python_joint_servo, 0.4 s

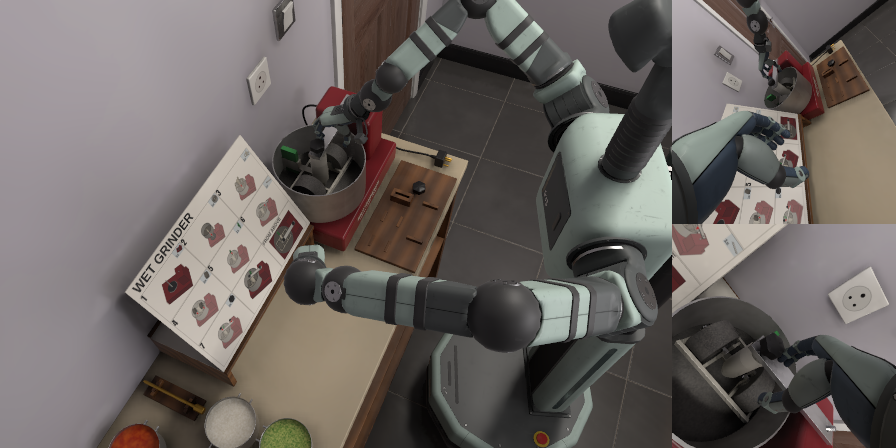R joints 133 28 23 103 37 12 -9, 578 -288 1044, 3 -4 -100, 96 -28 4, 48, tips 12 8 104, 19 67 105, 5 71 105, -8 34 55. L joints 133 26 27 80 0 -52 -81, 564 150 1146, 1 0 -100, -17 98 0, 45, tips 12 -11 104, 18 -68 106, 3 -68 105, -10 -69 102. Torso joints 822. Base. Camera 450 640 2085, 8 -55 -83, -100 -9 -4
right.servo_j([2.321, 0.494, 0.407, 1.795, 0.641, 0.203, -0.158])
right.gripper.move(0.048)
right.move_thumb(0.012, 0.008, 0.104)
right.move_index(0.019, 0.067, 0.105)
right.move_middle(0.005, 0.071, 0.105)
right.move_ring(-0.008, 0.034, 0.055)
left.servo_j([2.322, 0.451, 0.470, 1.393, -0.001, -0.916, -1.414])
left.gripper.move(0.045)
left.move_thumb(0.012, -0.011, 0.104)
left.move_index(0.018, -0.068, 0.106)
left.move_middle(0.003, -0.068, 0.105)
left.move_ring(-0.010, -0.069, 0.102)
torso.move(0.822)
base.move(0.000, 0.000, 0.000)

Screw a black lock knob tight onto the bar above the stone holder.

right.servo_j([2.322, 0.464, 0.430, 1.840, 0.664, 0.223, -0.104])
right.gripper.move(0.047)
right.move_thumb(0.012, 0.007, 0.104)
right.move_index(0.021, 0.066, 0.105)
right.move_ring(-0.008, 0.034, 0.056)
left.servo_j([2.319, 0.452, 0.470, 1.388, -0.002, -0.920, -1.415])
left.move_thumb(0.013, -0.011, 0.104)
left.move_index(0.018, -0.068, 0.105)
left.move_middle(0.004, -0.068, 0.105)
